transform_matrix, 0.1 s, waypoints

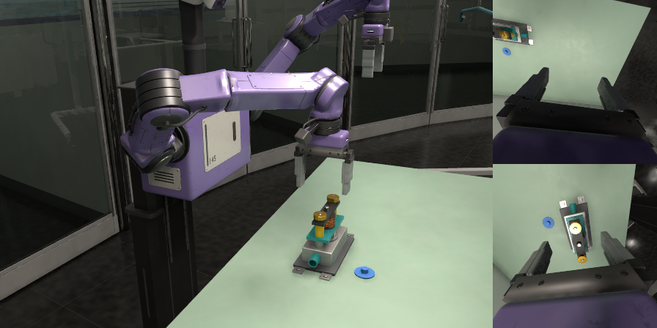R 477 -153 201, 0 0 -100, -100 -1 0, 94. L 475 242 393, 0 0 -100, 0 100 0, 94. Base. Camera 793 -1079 609, -45 82 -35, 88 47 -3
right matrix: 0.011 -1.000 0.000 0.477 -1.000 -0.011 -0.001 -0.153 0.001 0.000 -1.000 0.201; gripper: 0.094
left matrix: -1.000 -0.001 0.000 0.475 -0.001 1.000 -0.001 0.242 0.000 -0.001 -1.000 0.393; gripper: 0.094
base: 0.000 0.000 0.000

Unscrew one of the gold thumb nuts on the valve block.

right matrix: -0.125 -0.992 0.000 0.475 -0.992 0.125 -0.001 -0.158 0.001 0.000 -1.000 0.187; gripper: 0.056
left matrix: -1.000 0.000 0.000 0.475 0.000 1.000 -0.001 0.242 0.000 -0.001 -1.000 0.393
